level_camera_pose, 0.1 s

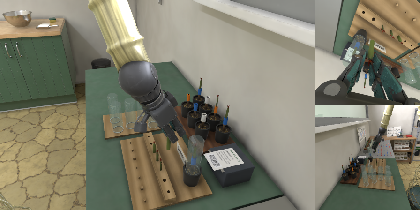R 53 423 498, 41 88 24, -50 0 86, 19. Base. Camera 644, 1 55 83, 100 -1 0
R513606375541588524450500586019 B500500500

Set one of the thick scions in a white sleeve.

R518598383541588524450500586018
